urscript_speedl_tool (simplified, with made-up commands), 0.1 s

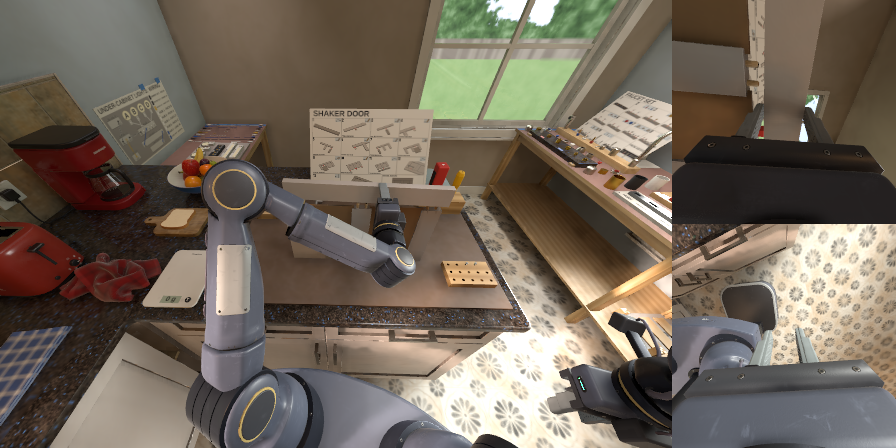R 382 470 45, -1 100 -1, 96 0 -28, 32. L 122 375 481, 4 0 100, -1 -100 0, 57. Base. Head 16 45. Camera 1594, 0 70 71, 100 0 0

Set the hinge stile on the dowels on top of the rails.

right: speedl(in_tool([0.000, 0.000, 0.000, 0.00, 0.00, 0.00]), a=5)
right: rq_move(180)
left: speedl(in_tool([0.012, -0.003, 0.000, 0.00, 0.00, 0.00]), a=5)
left: rq_move(146)
set_base([0.000, 0.000, 0.00])
set_head([0.00, 0.00])
